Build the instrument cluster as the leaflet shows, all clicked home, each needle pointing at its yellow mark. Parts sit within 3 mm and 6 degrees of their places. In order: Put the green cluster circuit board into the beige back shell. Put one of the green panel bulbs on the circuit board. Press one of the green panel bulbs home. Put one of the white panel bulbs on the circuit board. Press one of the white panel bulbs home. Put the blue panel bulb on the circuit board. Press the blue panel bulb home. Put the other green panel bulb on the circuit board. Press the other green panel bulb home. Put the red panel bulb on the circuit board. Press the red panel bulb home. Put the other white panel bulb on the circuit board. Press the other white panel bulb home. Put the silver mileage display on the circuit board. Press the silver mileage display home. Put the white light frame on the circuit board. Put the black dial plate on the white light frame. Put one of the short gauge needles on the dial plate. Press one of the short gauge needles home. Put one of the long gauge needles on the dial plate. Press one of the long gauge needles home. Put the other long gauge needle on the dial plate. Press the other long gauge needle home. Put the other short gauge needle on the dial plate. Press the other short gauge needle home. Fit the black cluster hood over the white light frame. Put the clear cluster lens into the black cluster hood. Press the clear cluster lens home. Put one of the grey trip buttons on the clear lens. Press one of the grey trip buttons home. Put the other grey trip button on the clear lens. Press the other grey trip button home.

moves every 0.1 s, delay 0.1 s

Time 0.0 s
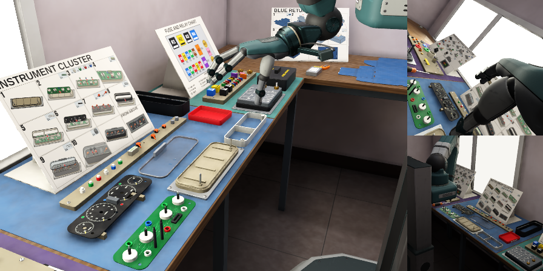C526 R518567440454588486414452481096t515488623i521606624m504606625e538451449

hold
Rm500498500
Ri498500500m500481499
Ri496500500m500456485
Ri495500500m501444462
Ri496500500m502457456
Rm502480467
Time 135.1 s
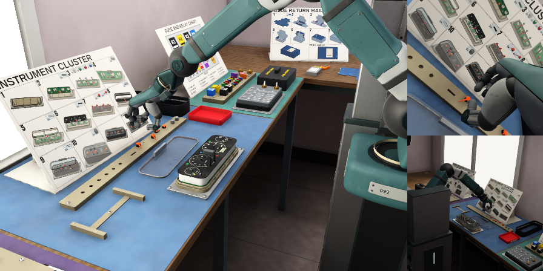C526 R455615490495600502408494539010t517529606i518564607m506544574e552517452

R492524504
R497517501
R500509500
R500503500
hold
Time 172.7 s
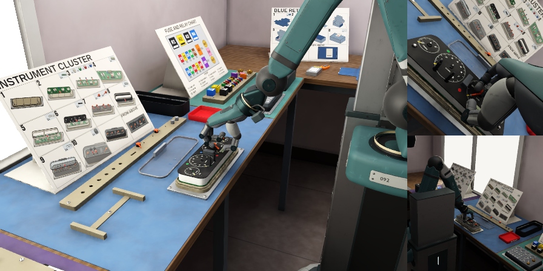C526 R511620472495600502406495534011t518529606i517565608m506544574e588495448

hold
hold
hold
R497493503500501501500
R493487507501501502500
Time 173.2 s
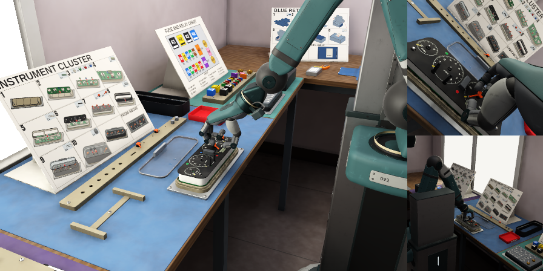C526 R510618473494600502406494535011t518529606i517565608m506544574e589495448

R486490514502502504500
R481498519502503506500
R484506516502502505500
R492510509
R498507504
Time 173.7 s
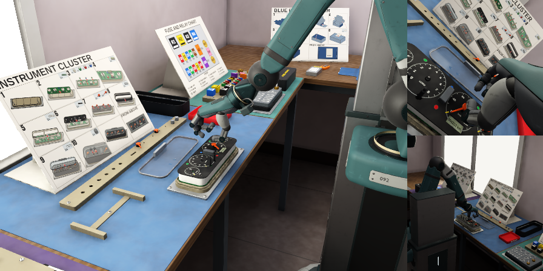C526 R503617480488599505408487537011t518529606i517565608m506544574e585497451

R500503501500501501500
hold
R500500500500500500500
hold
hold
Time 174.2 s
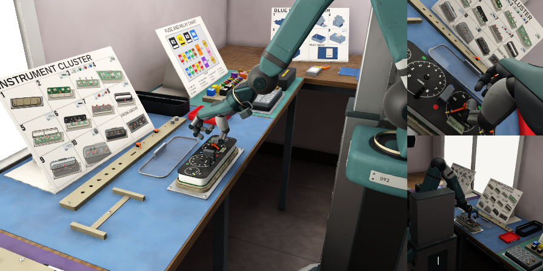C526 R503618480487599505408486537011t518529606i517565608m506544574e584497451

R503496499499500498500
R507493498498500496500
R510499496497500494500
R511508496497500492500
R507513497498500494500
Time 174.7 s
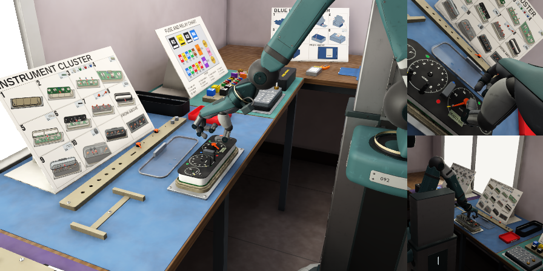C526 R507618478496600502408495538011t518529606i517565608m506544574e586496450

R503512499
R500508499
R499503498500499500500
hold
R499499498
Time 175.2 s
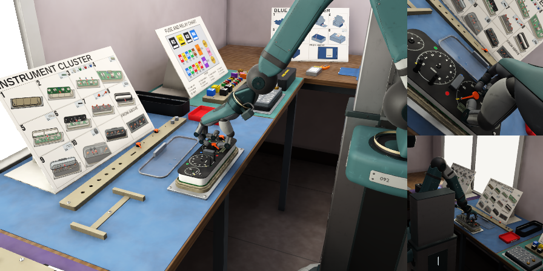C526 R508622478498600501407497537011t518529606i517565608m506544574e583497451

hold
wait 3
R499500499
hold
R499500499
hold
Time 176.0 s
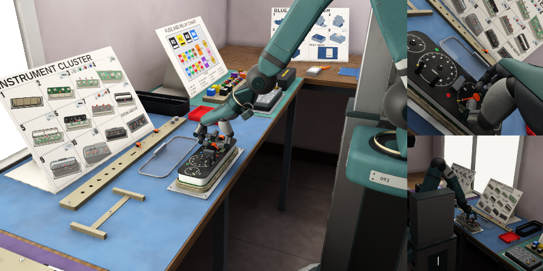C526 R507622477497600501407497537011t518529606i517565608m506544574e583497451

hold
hold
R501499500
R501497501
R501494501
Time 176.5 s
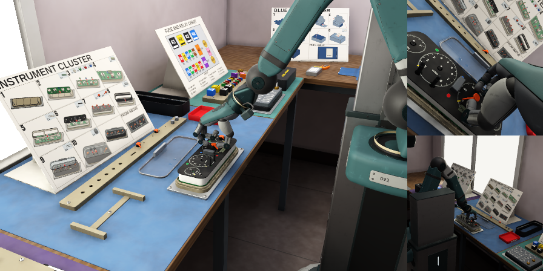C526 R507621477497600501407497537011t518529606i517565608m506544574e584497451

R501493501
R501495501
hold
hold
hold
R498495501500500501500
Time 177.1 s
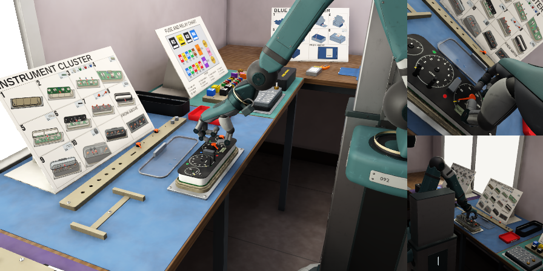C526 R507619477498600501407497537011t518529606i517565608m506544574e586497450

R496491502501500503500
R493493504502500506500
R491498506503500507500
R492503505502500506500
R495505503501500504500
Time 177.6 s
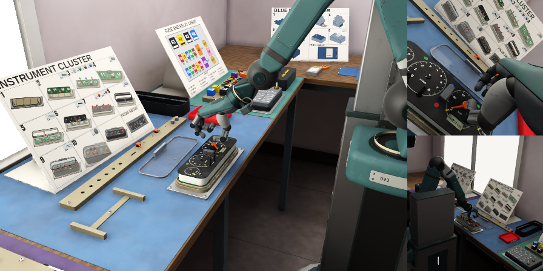C526 R504617480489599505408488537011t518529606i517565608m506544574e585497451

R498504501
R500502501
R500500500500500500500
R501500500
R500501500
R500504500
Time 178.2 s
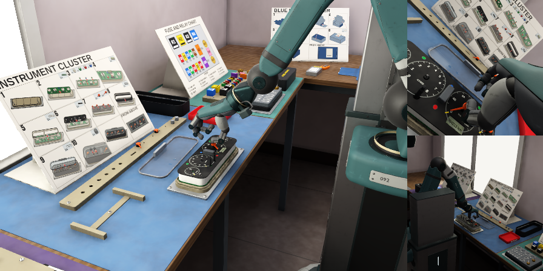C526 R503618480487599505408486537011t518529606i517565608m506544574e584497451

R500508500
R500509500
R500510500t500500501
Rt500499502
R499508501
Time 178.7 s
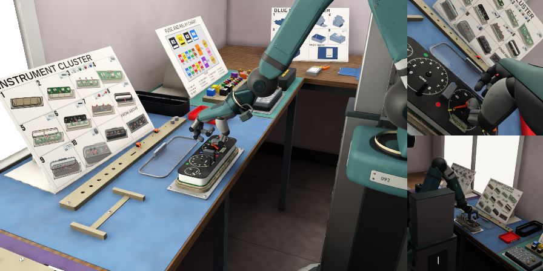C526 R503620480488599505408487537009t517530603i517565608m506544574e582498452

Rt500498504
Rt500497504
R498506501
R498500501t500496505
R497491502
R488484510500501500500t500497504
R476480519500502500500t500500501
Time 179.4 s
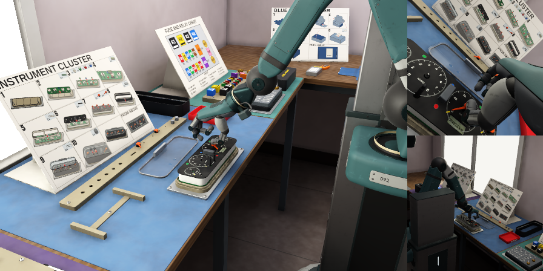C526 R502618481488599505408487538012t518527608i517565608m506544574e584497451

R466486527500503499500t500502498
R462493530500503499500
R461498531500503499500
R461499532500502499500
R461500532500502498500
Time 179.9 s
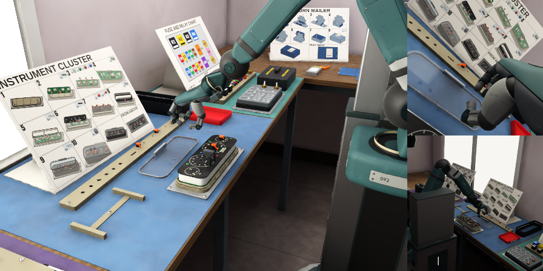C526 R484613495490599504410490542011t518528607i517565608m506544574e573504458

R461501532499502499500
R462506532499502499500
R465512530500502499500
R472519523
R481523515500501500500
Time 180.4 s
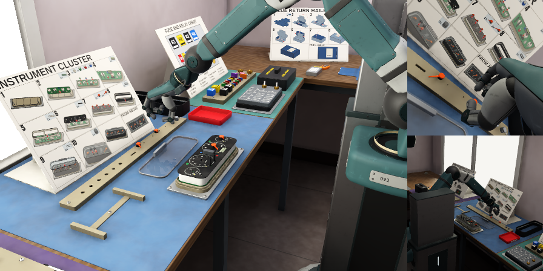C526 R464616511494600503411493545011t518529607i517565608m506544574e559517467

R491521508
R496516504
R499508501
hold
R501500500
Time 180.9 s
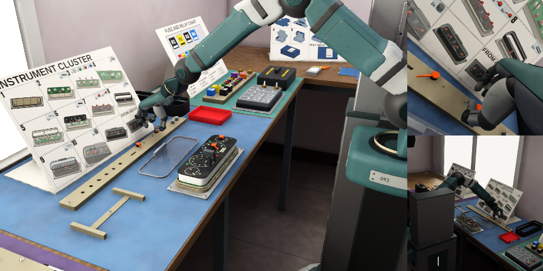C526 R460624514494600503411494546011t518529607i517565608m506544574e555523469

hold
B501500500
B510500500
B525500500
B538500500
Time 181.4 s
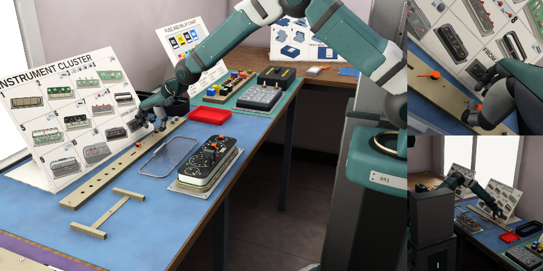C526 R460624512494600503411493546011t518529607i517565608m506544574e553523465

B542500500
R500500501 B536500500
B522500500
hold
hold
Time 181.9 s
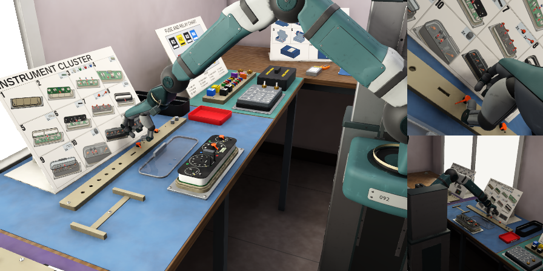C526 R452625496494600503411493546011t518529607i517565608m506544574e547523452

hold
hold
hold
hold
hold
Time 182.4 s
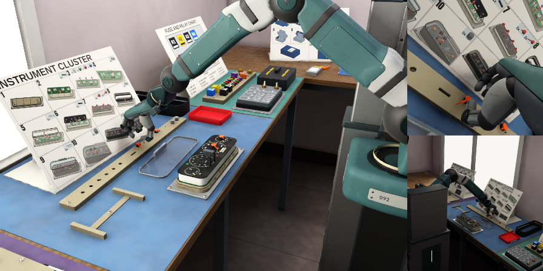C526 R453624497494600503411493546011t518529607i517565608m506544574e547523452

R500499499
R498492497
R496486492500498500500
R490486479500496500500
R484491467500494500500
R482500465500494500500
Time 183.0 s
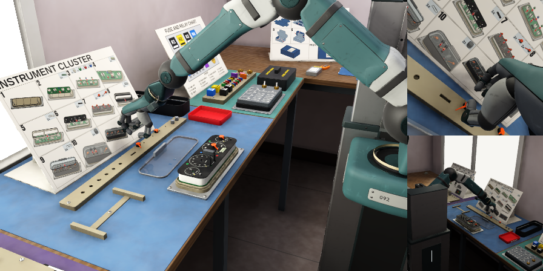C526 R450620491494600503410493542011t518529607i517565608m506544574e547521448

R485508470500494500500
R490513480
R495513490
R498508496
hold
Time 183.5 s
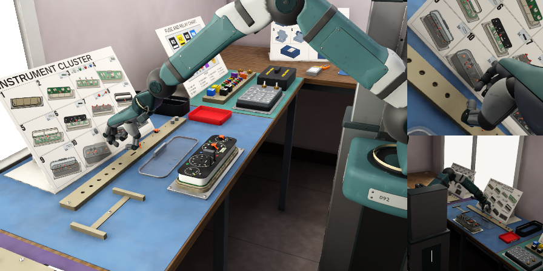C526 R444624480494600502407493536011t518529607i517565608m506544574e543523446

R500500499
hold
B499500500
B490500500
B475500500
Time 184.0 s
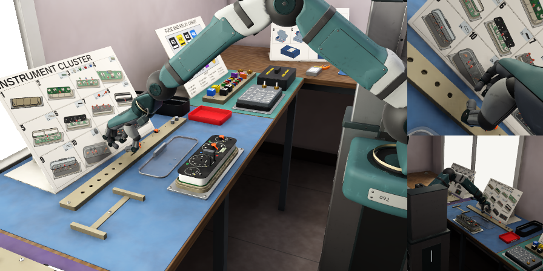C526 R445625481494600503407493536011t518529607i517565608m506544574e544523447

B461500501
R501499501500500500500 B457500501
R500500499 B462500501
B477500500
hold
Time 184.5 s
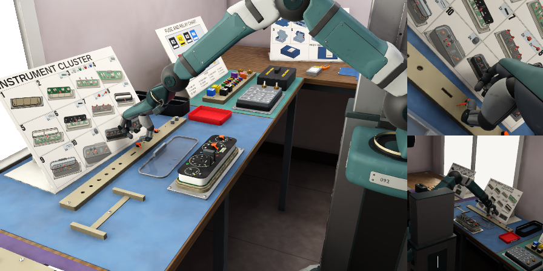C526 R452624498494600502407493536011t518529607i517565608m506544574e551523463

hold
hold
hold
hold
hold
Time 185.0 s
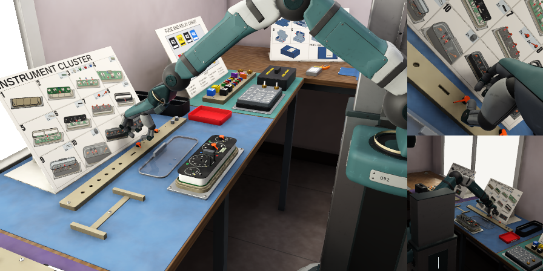C526 R452625497494600502407493536011t518529607i517565608m506544574e551523464

hold
hold
R500507500
R500513500
R500515500
R500512500
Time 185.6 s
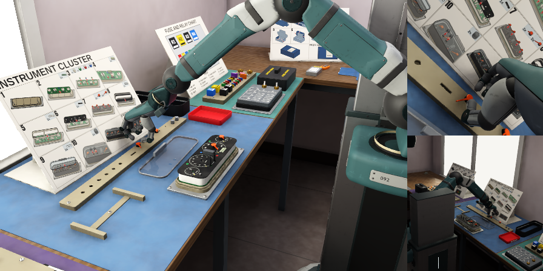C526 R452628497494600502407493536011t518529607i517565608m506544574e550526464

R500507500
hold
hold
Rt500504500i501495500
hold
Rt500504500i501495500
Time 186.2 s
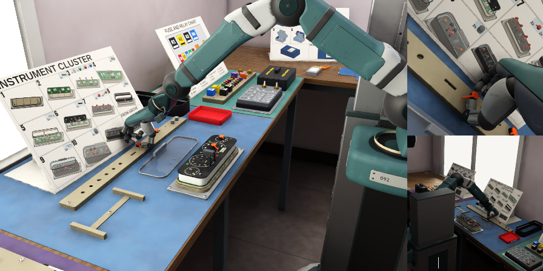C526 R452631497494600502407493536008t518530607i518563608m506544574e549526464

Rt500503500i500495500
Ri500495500
Rt500499500i500499500
Rt500500498i500498498m500500499
Rt501502497i501497497m500500497
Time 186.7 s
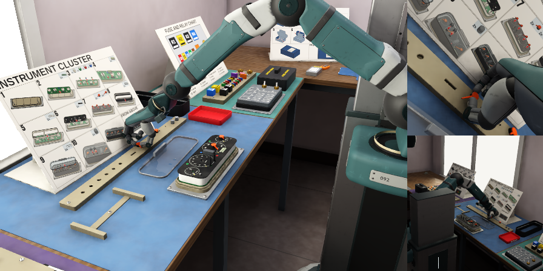C526 R452630497494600502407493536004t517532607i518559609m506544574e549526464

R500498499t501504497i501495497
R500489499i501496498m500500497
R501478500t500504499i501495498m500500497
R505465499i501494498m500500497
R511456497m500500497
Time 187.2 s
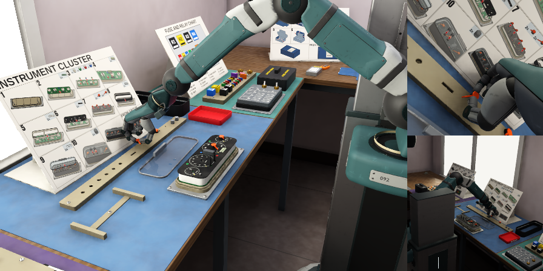C526 R453624497494600502407493536003t518534606i519558607m506544570e553522463

R526460493t500504498m500500497
R540471490500501500500
R550485488m500500497
R553494487500502499500
R555499486m500500497
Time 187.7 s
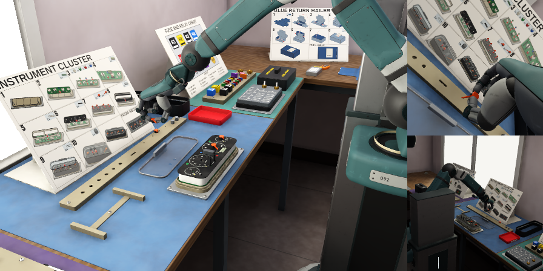C526 R471609493493600503407492537002t518534606i519558608m506544566e570505457

R556500486499502499500
R556500486
R554501487500502499500m500501499
R550504488
R543506490500502499500
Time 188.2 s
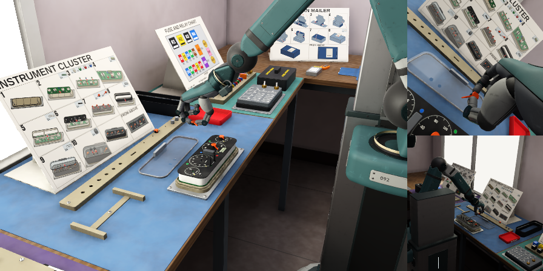C526 R499609485493600503409492540003t518534606i519558608m506544563e589495450

R529509493
R516511496
R507508499
R502503500
hold
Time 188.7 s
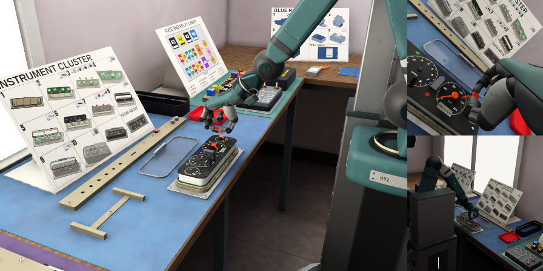C526 R510613483494600503409493541003t518534606i519558608m506545563e592494449

hold
B504500500
B517500499
B533500498
B545500497
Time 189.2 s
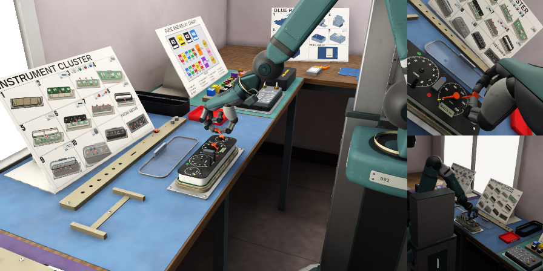C526 R508613479494600503409493541003t518534606i519558608m506545563e589494443

B549500497
B545500497
B533500498
B516500499
hold
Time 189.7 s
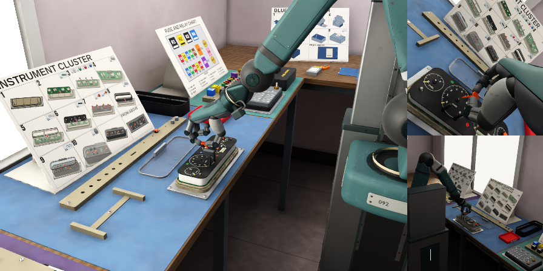C526 R499613460494600503409493542003t518534606i519558608m506545563e581494426

hold
hold
hold
hold
R500507499
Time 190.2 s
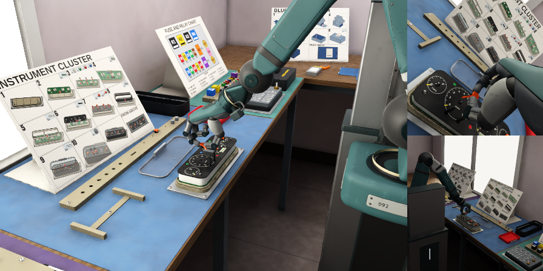C526 R500613461494600503409493542003t518534606i519558608m506545563e581494426

R499514498
R498516498
R499514499500500500500
R500508499
hold
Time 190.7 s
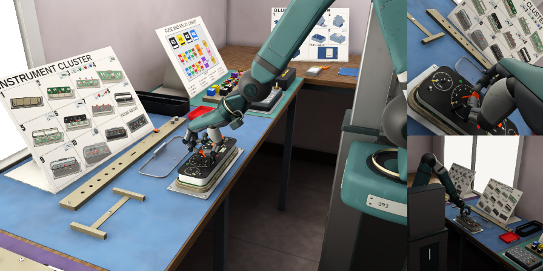C526 R499619460494600503409493542003t518534606i519558608m506545563e576496429

R500500500500500500500
hold
R500500500
R500502500
R500505500
R500506500
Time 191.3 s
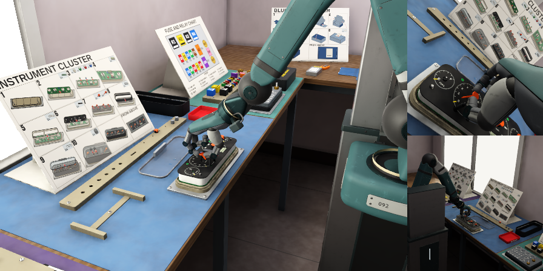C526 R499620460494600503409493542003t518534606i519558608m506545563e575497429

R500505500
R500503500
Rt499503498i501494496
hold
hold
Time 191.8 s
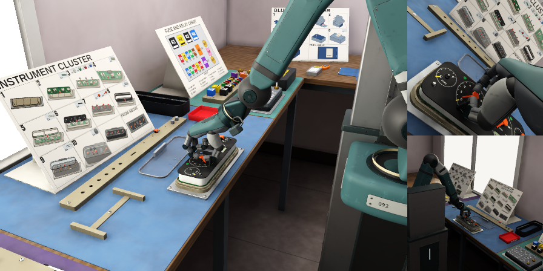C526 R499622460494600503409493542003t518534606i518558608m506545563e574497430

Rt500502499i501497498
Rt501500500i500500501
Rt500498500i500502500
Rt500495501i500504500
Rt499493501i499506499m500499503
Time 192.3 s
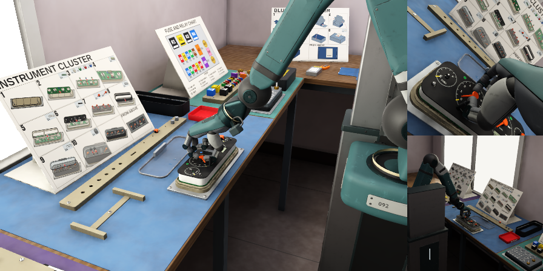C526 R499622460494600503409493542005t519533606i518560608m506545563e574497430

Rt499495500i499506500m500499506
Rt499499500i499503500
Rm500500506
R500496500m500500506
R500489500t500501500
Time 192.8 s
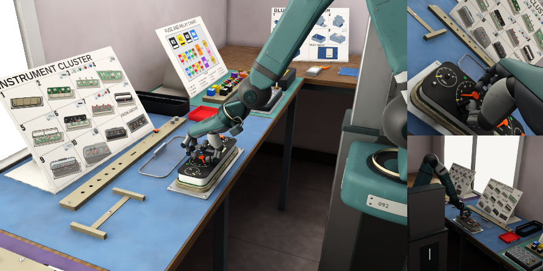C526 R499622460494600503409493542012t518528607i517565608m506544570e574497430

R499482500m500500503
R497478501501500501500
R494484503502500503500
R490498505502500505500
R489510505502500504500
